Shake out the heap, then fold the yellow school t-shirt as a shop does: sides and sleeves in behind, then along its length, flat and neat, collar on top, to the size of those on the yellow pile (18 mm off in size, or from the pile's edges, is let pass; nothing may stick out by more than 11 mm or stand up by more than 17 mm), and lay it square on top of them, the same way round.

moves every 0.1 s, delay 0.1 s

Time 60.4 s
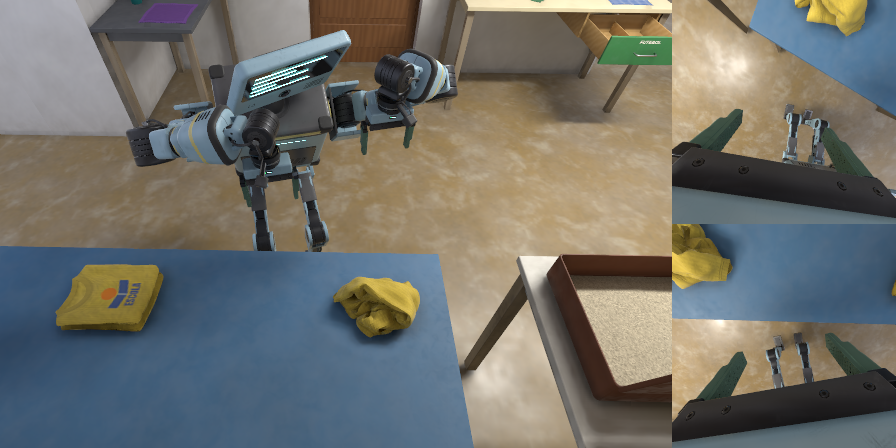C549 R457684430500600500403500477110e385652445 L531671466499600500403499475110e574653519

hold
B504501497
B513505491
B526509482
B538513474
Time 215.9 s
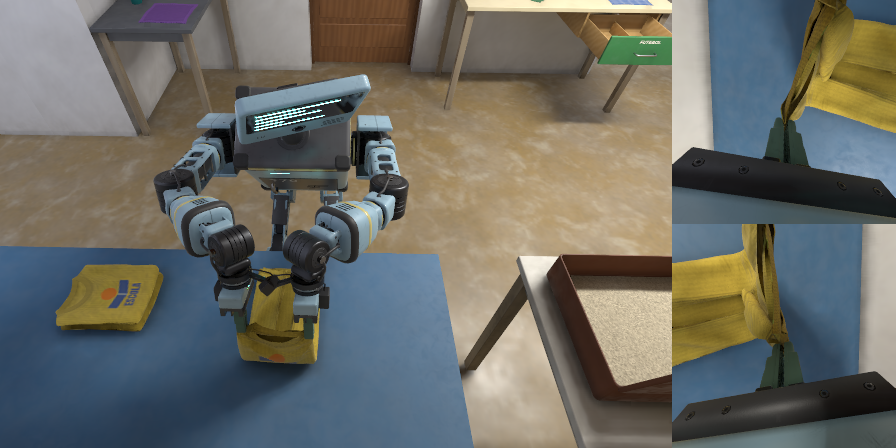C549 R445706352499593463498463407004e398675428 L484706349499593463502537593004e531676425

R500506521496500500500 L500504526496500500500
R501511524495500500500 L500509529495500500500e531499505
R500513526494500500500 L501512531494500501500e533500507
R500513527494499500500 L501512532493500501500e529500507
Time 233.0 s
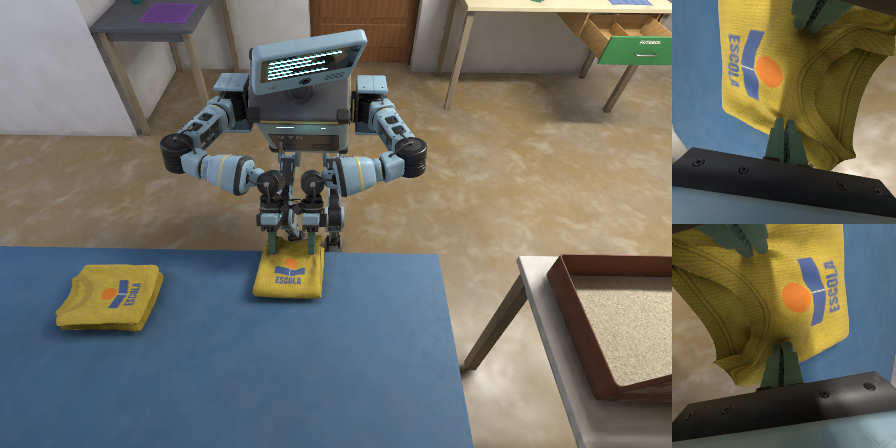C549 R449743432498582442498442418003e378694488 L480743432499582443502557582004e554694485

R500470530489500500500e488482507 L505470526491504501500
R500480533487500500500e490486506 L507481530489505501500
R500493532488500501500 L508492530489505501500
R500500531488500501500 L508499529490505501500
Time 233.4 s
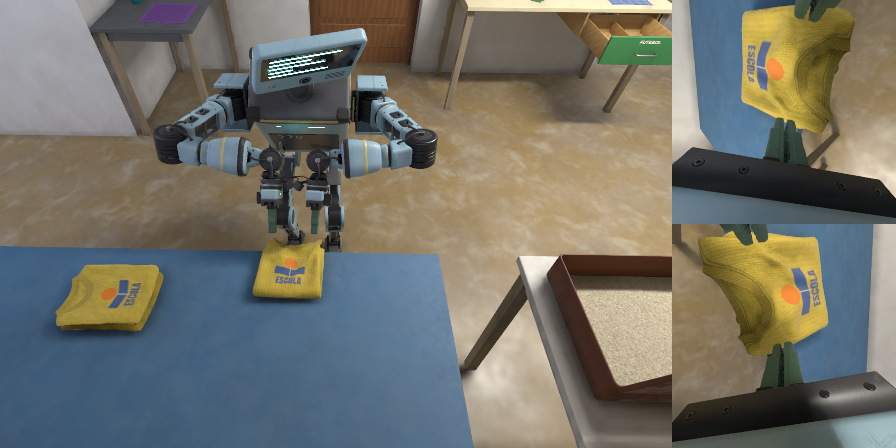C549 R449733444498571430498430429003e374687491 L483733443494573432506568573004e561688488

R500499528488500500500 L508500527491505501500e516501507
R500499517493500500500 L505500517495503501500e511498505
R500500506
hold
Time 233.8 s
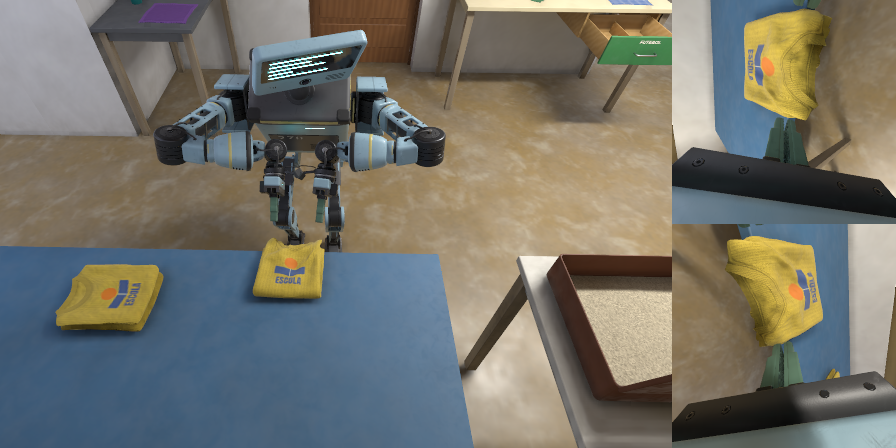C549 R449732454498561421498421439003e374688491 L485732452489566425509576565004e568689491

hold
hold
hold
R500501501499500500540 L501501501499501500540
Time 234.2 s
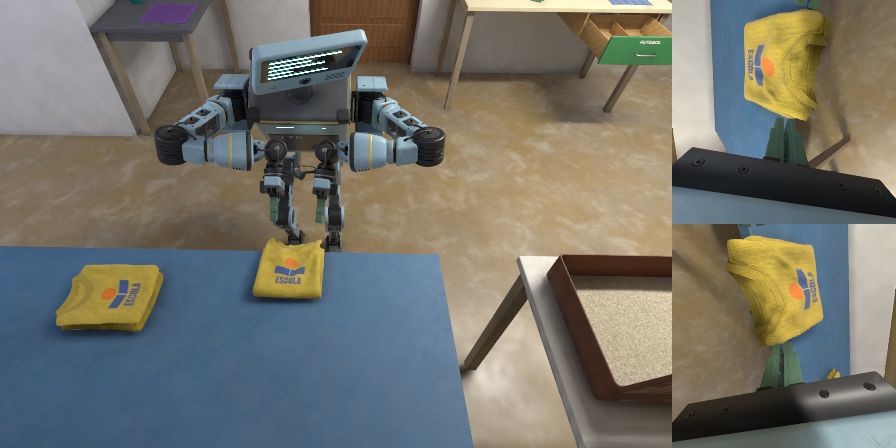C549 R449732454498561421498421439003e374688491 L485732452489566425509575565004e568688491

R500507509495500500540 L504507507496504501540
R500514518490500500540 L508514514493506501540
R500517521488500501540e512511493 L509517517491508502540
R499517520488500501540e517512493 L508517516491508503540
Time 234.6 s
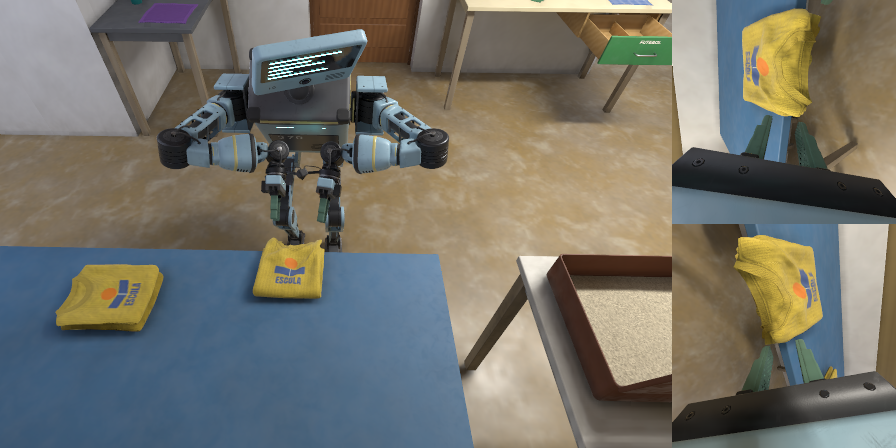C549 R449736459498553415499415447040e376690490 L487737456483560422513580558041e572691493

R499515513489500500540e514512494 L508515510491508503540
R500514505491500500528 L507513504490509504528
R500514501492500500500 L507513501489509505500
R500514501492500500500 L507513501489509505500
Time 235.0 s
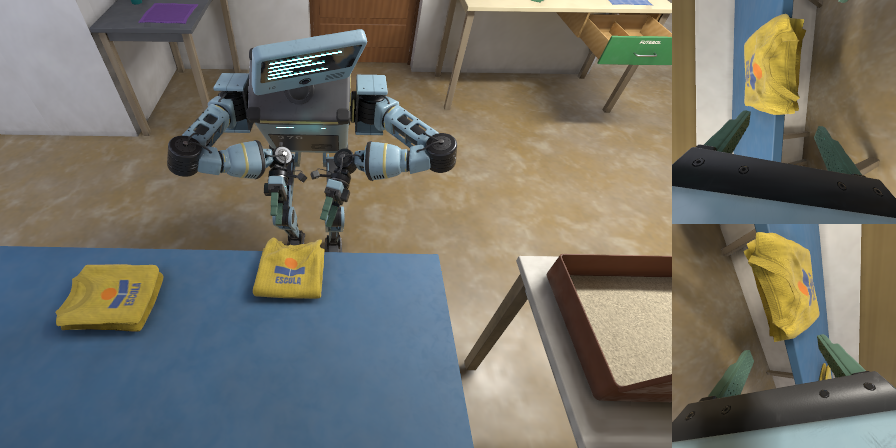C549 R448743463498539408499408461090e382696487 L491743460469546417515589544090e581700498

R499513501492501500500 L506513502489509505500
R499513502491501501500 L507512502489509505500
R499514501491500501500e514510497 L507512502490509504500
R500513501493500500500e519502497 L507512502490508504500
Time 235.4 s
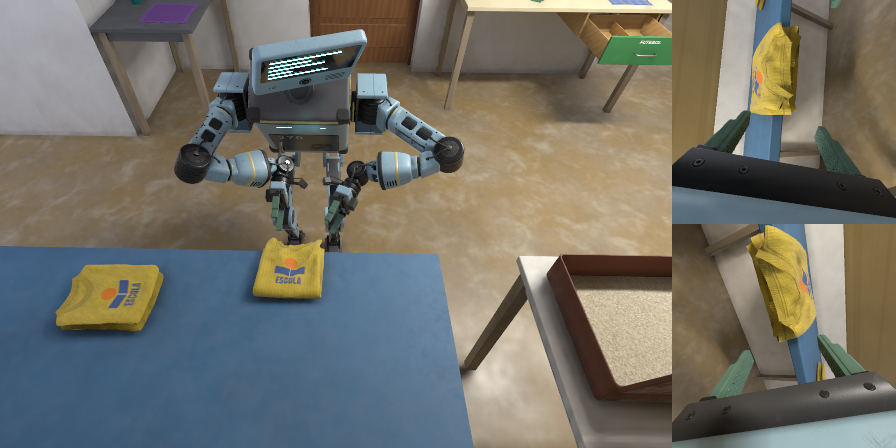C549 R448749464497526404499403474090e387702486 L494749460455530416513595527090e591710508

R500508501496500500500e514497497 L504508502494505503500
Re506498499 L501502501498502501500
hold
R499499500500500500500
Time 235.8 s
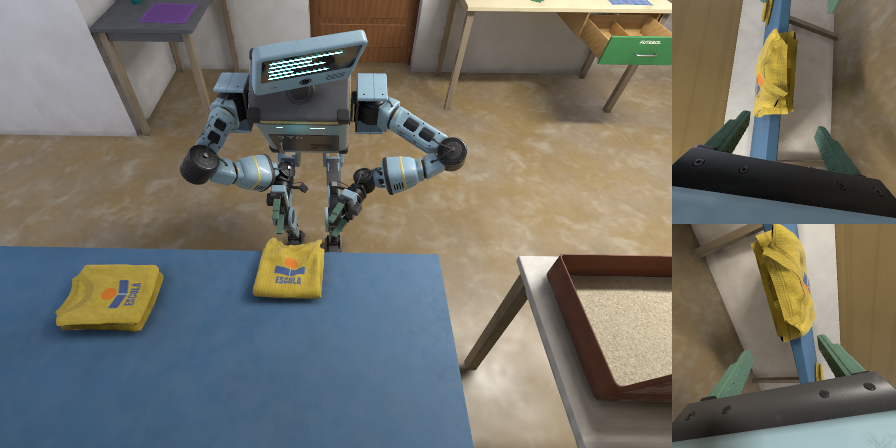C549 R448752464497521402499402479090e392702485 L495752461449522417512597519090e596715514

R500500498499500500514 L500500498499500500514
R500499490495499500500 L496499492495500503500
R501499482491498500500 L492499485492501506500e492510493
R501499477489498500500e498503500 L491499482490501507500e490512492
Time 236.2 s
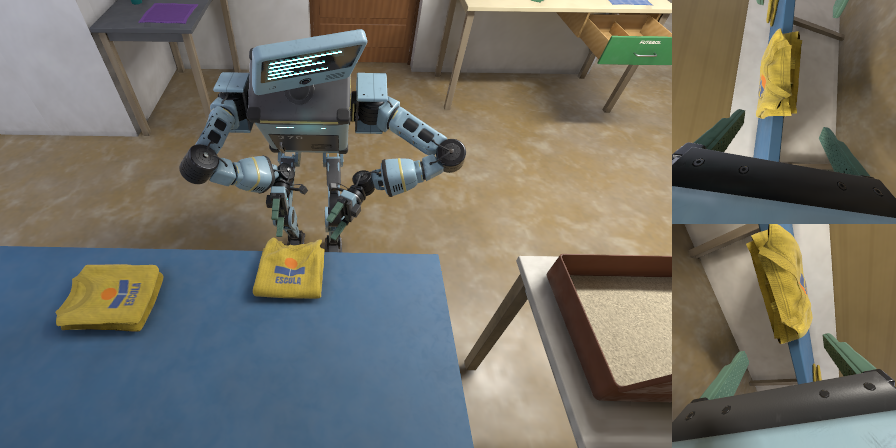C549 R448751461498516401500401484104e392702485 L494751459448517416509599514104e595716513

R501498476488498500500e493511501 L490499481489501507500
R500498471486499500500e491518502 L485499475488501508500
R500499466485499500500e491522503 L481498469487500508500
R501500466490499500500e489520504 L481499470491500505500
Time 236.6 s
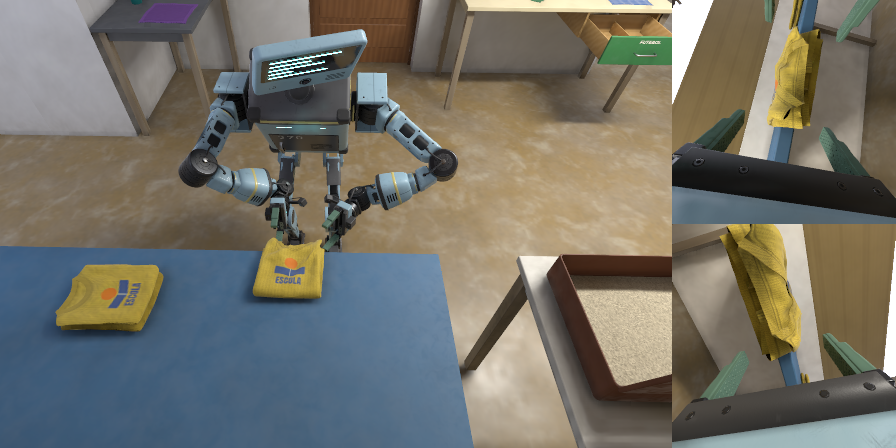C549 R448750449500496400500400504104e390706485 L488751448446496416498600496104e589722509

R501500470496500500500e484520506 L482500473497500502500
R500499472e483519507 L483499474
R500500474e490510504 L484500475
R500500484e497502501 L491501485
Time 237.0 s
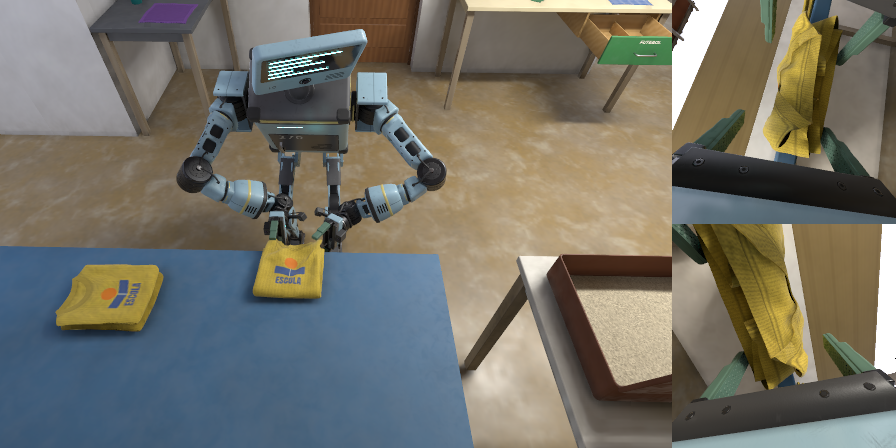C549 R449750436500489401500401511104e384715487 L480750436447489416494599491104e579726501

Re499499500 L497500495
hold
hold
R500496500 L501496501
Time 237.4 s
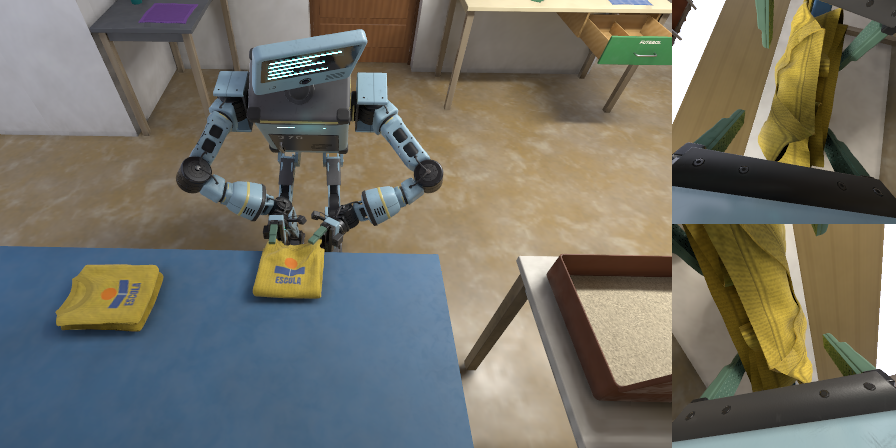C549 R449750433501489401500401511104e383716488 L478750433447489416494599491104e576726499

R500491501 L501492502
R501491506 L500492506
R500494510e494504502 L500494511
R500496511e493508503 L501496513
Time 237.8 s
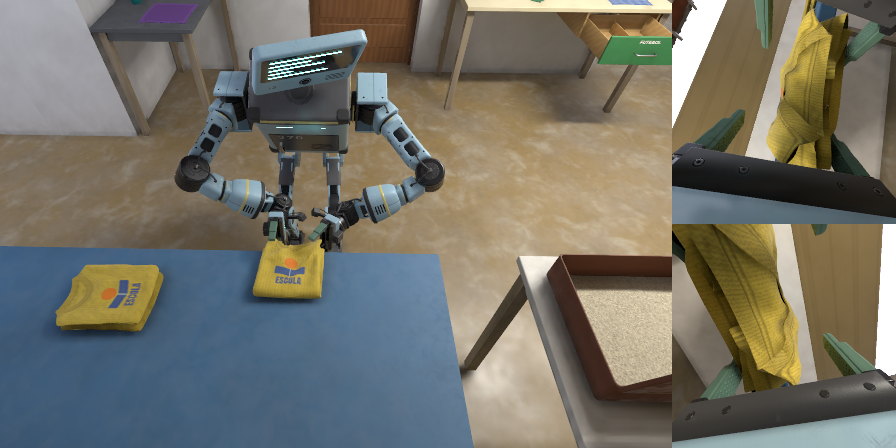C549 R449747435501489401500401511104e383714488 L479748435447490416494599491104e577725499

R500496512e495507503 L501496513
R501495512e497504502 L501496513
R501495512e499501501 L500496513
R500496507 L500495508
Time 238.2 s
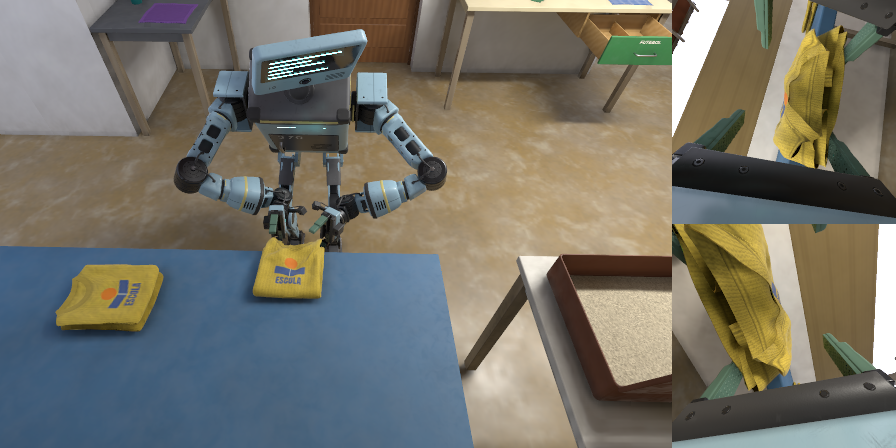C549 R449745440501490401500401510104e380717489 L479746441447490416494599491104e579725501

R500494503 L500493503
R500493500 L500493500
R500494500 L500494500
R500496500 L500496500
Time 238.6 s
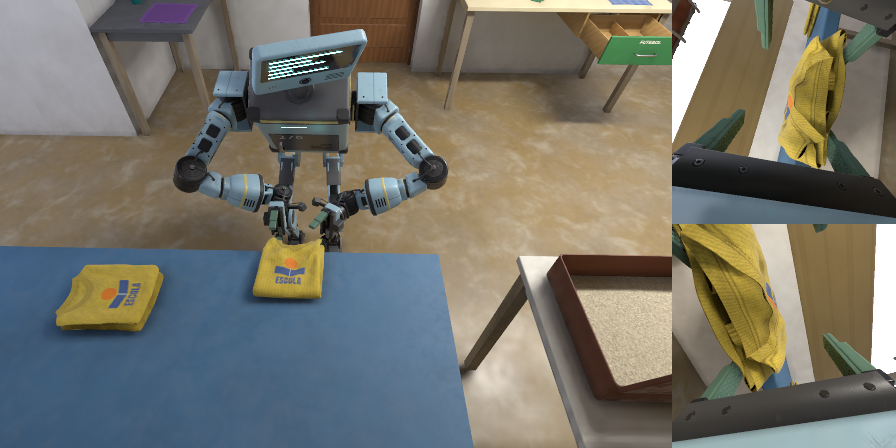C549 R449743441501490401500401510104e380716489 L479743443447490416494599491104e580724501

hold
hold
R500500500
R500500500500500500460 L500500500500500500460
R500501500501500500460 L500500500501500500460
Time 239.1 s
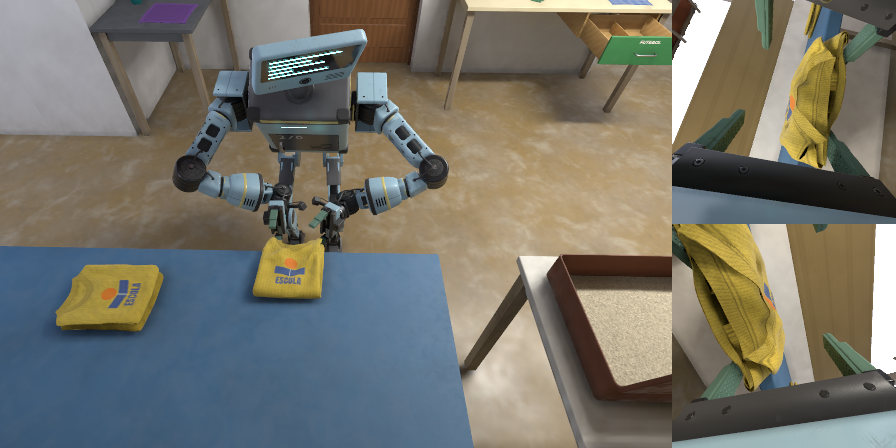C549 R449742442501490401500401510104e380715489 L479742443447490416494599491104e580723501

R500501499502500500460 L500501499501500499460
R499501498502500500460 L500501498502500498460
R499501498502500500500 L500501498502500499471
R500501499502500500500 L500501499502500499500
